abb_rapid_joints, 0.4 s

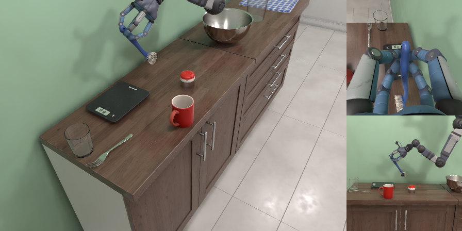R joints 17 15 117 3 -76 121, 523 -162 277, 78 -24 -58, -55 -71 -45, 19, tips 0 -17 144, 17 2 144, 1 18 144, -17 -2 144. Torso joints 684. Base. Camera 1221 541 735, -60 -45 -66, -57 82 -4
MoveAbsJ [16.5,14.7,116.6,3.0,-76.4,120.7], vmax, fine, tool0;
g_MoveTo 19.1;
Set_thumb [0.0,-17.2,144.4];
Set_index [16.8,2.4,144.1];
Set_middle [1.3,17.9,143.6];
Set_ring [-17.1,-1.8,144.4];
Set_torso [684.0];
Set_base [0.0,0.0,0.0];

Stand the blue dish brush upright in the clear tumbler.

MoveAbsJ [12.9,9.8,109.1,-1.0,-39.8,131.3], vmax, fine, tool0;
g_MoveTo 4.1;
Set_thumb [0.0,-7.4,139.4];
Set_index [6.0,-9.6,138.3];
Set_middle [-8.6,9.8,139.6];
Set_ring [-4.1,8.1,137.4];
